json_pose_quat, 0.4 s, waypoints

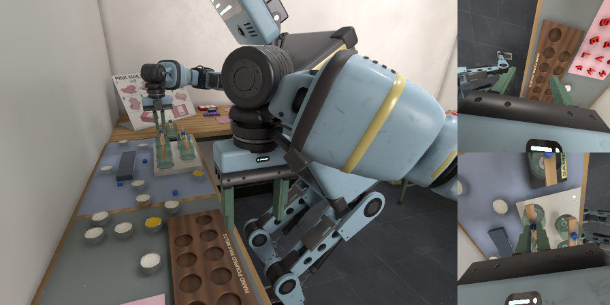R 464 -335 103, 0 0 -100, -100 0 0, 12. L 344 390 163, 0 0 -100, 100 -1 0, 70. Base. Camera 467 688 408, -25 -88 -40, -96 28 -2
{"right": {"position": [0.464, -0.335, 0.103], "rotation": [0.000, -0.706, 0.708, 0.000], "gripper": 0.012}, "left": {"position": [0.344, 0.390, 0.163], "rotation": [0.000, -0.710, -0.705, 0.000], "gripper": 0.070}, "base": [0.000, 0.000, 0.000]}

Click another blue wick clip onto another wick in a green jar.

{"right": {"position": [0.464, -0.335, 0.110], "gripper": 0.020}}
